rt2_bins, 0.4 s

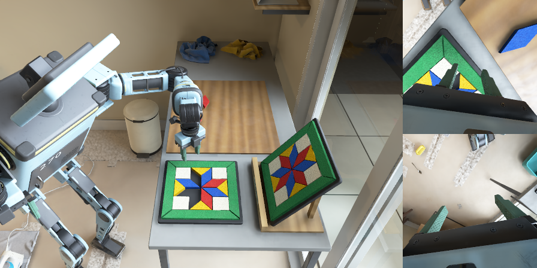R 332 -317 251, 0 0 -100, 20 98 0, 110. L 478 297 58, 0 0 -100, 38 93 0, 54. Base. Camera 977 -474 988, -38 64 -67, 86 51 0

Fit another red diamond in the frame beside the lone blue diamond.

0 128 128 128 128 128 128 0 97 193 128 126 128 110 130 128 128 128
